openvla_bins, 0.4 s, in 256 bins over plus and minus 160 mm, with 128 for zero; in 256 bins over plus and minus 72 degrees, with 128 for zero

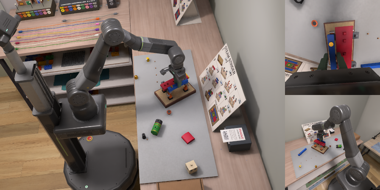R 205 -67 1844, 11 63 77, -49 -64 59, 27. Base. Camera 1548, -12 -62 -77

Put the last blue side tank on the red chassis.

128 121 121 128 128 128 62 128 128 128
